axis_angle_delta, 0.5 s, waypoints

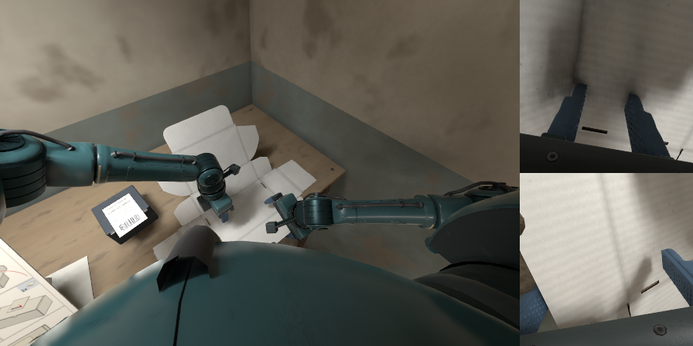R 371 -149 7, 45 22 -87, 79 35 50, 108. L 428 23 15, 0 0 -100, -91 -41 0, 40. Base. Camera 100 -19 591, 61 -16 -78, -25 -97 0

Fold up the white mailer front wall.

right position: -0.1 0.1 2.0; rotation: 0.40 0.78 -0.48 0.3; gripper: 9.9
left position: 0.0 0.1 -1.1; rotation: 0.54 -0.75 -0.38 0.9
base: 0.0 0.0 0.0
